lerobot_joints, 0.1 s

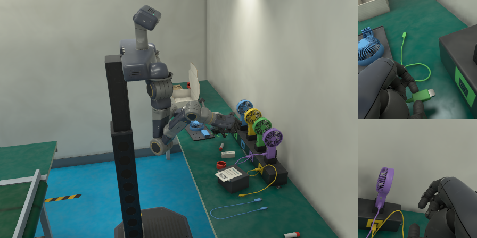R joints 71 2 -23 134 37 -84 -8, 398 -340 305, 44 16 -88, 86 -34 37, 16, tips 18 25 106, 17 68 107, 7 43 74, -10 40 66, -22 39 60. L joints -34 24 -1 61 -42 -95 136, 499 99 41, 38 4 -92, 5 -100 -2, 5, tips 17 -32 107, 18 -60 108, 6 -45 62, -10 -44 56, -22 -42 50. Torso joints 692. Base. Camera -93 -1681 1051, 16 89 -43, 98 -19 -4
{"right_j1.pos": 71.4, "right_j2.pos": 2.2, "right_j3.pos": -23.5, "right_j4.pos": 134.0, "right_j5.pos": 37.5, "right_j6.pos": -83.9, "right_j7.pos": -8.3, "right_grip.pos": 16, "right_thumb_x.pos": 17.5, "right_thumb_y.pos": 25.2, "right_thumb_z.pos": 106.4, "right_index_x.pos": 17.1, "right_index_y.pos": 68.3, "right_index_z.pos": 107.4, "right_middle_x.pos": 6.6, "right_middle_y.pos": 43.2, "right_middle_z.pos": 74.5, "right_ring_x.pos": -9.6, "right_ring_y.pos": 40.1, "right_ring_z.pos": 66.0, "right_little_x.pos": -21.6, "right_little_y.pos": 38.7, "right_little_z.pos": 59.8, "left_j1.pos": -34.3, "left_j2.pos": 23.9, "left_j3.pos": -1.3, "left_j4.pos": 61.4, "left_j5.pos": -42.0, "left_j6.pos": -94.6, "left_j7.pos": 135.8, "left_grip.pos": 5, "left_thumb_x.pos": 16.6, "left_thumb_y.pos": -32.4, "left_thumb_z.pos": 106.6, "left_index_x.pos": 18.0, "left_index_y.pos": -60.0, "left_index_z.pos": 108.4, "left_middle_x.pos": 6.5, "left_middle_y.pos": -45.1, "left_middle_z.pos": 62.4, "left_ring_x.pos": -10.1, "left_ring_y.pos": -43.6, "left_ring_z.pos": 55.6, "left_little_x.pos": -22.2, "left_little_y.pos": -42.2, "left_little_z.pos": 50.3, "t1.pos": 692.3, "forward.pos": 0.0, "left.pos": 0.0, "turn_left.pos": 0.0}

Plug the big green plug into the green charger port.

{"right_j1.pos": 71.5, "right_j2.pos": 2.2, "right_j3.pos": -23.4, "right_j4.pos": 134.1, "right_j5.pos": 37.6, "right_j6.pos": -83.9, "right_j7.pos": -8.4, "right_grip.pos": 17, "right_thumb_x.pos": 17.4, "right_thumb_y.pos": 24.7, "right_thumb_z.pos": 106.2, "right_index_x.pos": 16.7, "right_index_y.pos": 68.1, "right_index_z.pos": 107.2, "right_middle_x.pos": 6.7, "right_middle_y.pos": 43.2, "right_middle_z.pos": 74.6, "right_ring_x.pos": -9.7, "right_ring_y.pos": 40.6, "right_ring_z.pos": 65.5, "right_little_x.pos": -21.2, "right_little_y.pos": 38.8, "right_little_z.pos": 59.1, "left_j1.pos": -33.9, "left_j2.pos": 27.0, "left_j3.pos": -1.1, "left_j4.pos": 56.3, "left_j5.pos": -41.9, "left_j6.pos": -93.1, "left_j7.pos": 136.5, "left_grip.pos": 0, "left_thumb_x.pos": 16.9, "left_thumb_y.pos": -37.5, "left_thumb_z.pos": 104.4, "left_index_x.pos": 19.5, "left_index_y.pos": -52.1, "left_index_z.pos": 104.4, "left_middle_x.pos": 6.5, "left_middle_y.pos": -45.1, "left_middle_z.pos": 62.3, "left_ring_x.pos": -10.3, "left_ring_y.pos": -43.8, "left_ring_z.pos": 55.4, "left_little_x.pos": -21.8, "left_little_y.pos": -42.3, "left_little_z.pos": 50.2, "t1.pos": 692.4, "forward.pos": 0.0, "left.pos": 0.1, "turn_left.pos": 0.0}
